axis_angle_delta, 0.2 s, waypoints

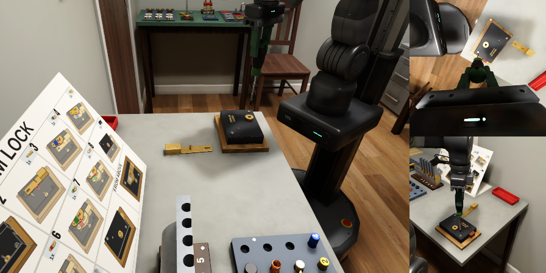R 364 -86 245, 0 -1 -100, 100 10 0, 31. Base. Camera 942 434 489, -50 -65 -58, -81 59 3

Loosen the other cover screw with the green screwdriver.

position: 0.0 0.0 0.0; rotation: 0.20 -0.03 0.98 0.1; gripper: 2.2
base: 0.0 0.0 0.0
